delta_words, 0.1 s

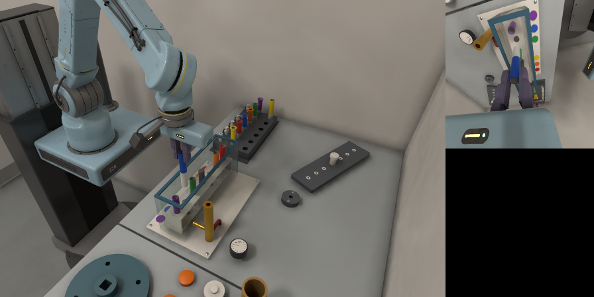R -93 427 526, 0 100 1, -87 0 49, 14. Camera 1464, 0 62 79, 100 0 0

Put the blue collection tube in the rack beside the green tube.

R left 2 down 37 near 4 tipaway 0 close 5
